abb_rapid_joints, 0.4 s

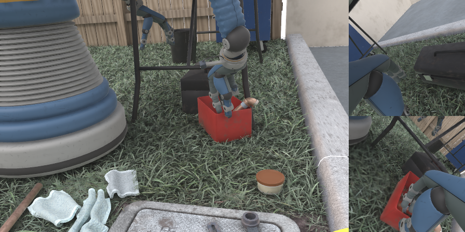R joints 65 28 17 51 -118 39 15, 571 -417 142, 13 -3 -99, 30 96 1, 32, tips 27 46 198, 42 104 200, 11 104 200, -18 64 107. L joints 95 4 0 94 -3 37 -1, 654 289 312, 0 0 -100, -100 0 0, 154, tips 26 17 196, 37 -167 198, 7 -168 200, -22 -169 194. Torso joints 10. Camera -120 -1336 561, 43 83 -35, 87 -48 -8
T_ROB_R: MoveAbsJ [65.4,28.3,16.7,51.1,-117.7,39.1,15.4], vmax, fine, tool0;
T_ROB_R: g_MoveTo 31.6;
T_ROB_R: Set_thumb [26.7,46.2,197.9];
T_ROB_R: Set_index [42.0,103.8,199.8];
T_ROB_R: Set_middle [11.0,103.7,199.8];
T_ROB_R: Set_ring [-18.4,64.5,106.6];
T_ROB_L: MoveAbsJ [94.7,3.8,0.4,94.1,-2.7,36.7,-1.2], vmax, fine, tool0;
T_ROB_L: g_MoveTo 153.6;
T_ROB_L: Set_thumb [26.4,17.3,196.4];
T_ROB_L: Set_index [37.1,-167.1,198.5];
T_ROB_L: Set_middle [7.1,-167.7,199.6];
T_ROB_L: Set_ring [-22.1,-168.5,193.7];
Set_torso [10.3];

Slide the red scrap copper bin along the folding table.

T_ROB_R: MoveAbsJ [60.4,25.8,16.5,43.7,-117.0,40.7,17.6], vmax, fine, tool0;
T_ROB_R: g_MoveTo 31.8;
T_ROB_R: Set_index [41.9,103.4,199.8];
T_ROB_R: Set_middle [10.9,103.9,199.9];
T_ROB_R: Set_ring [-18.4,64.9,106.4];
T_ROB_L: MoveAbsJ [94.7,3.8,0.5,94.1,-2.8,36.7,-1.2], vmax, fine, tool0;
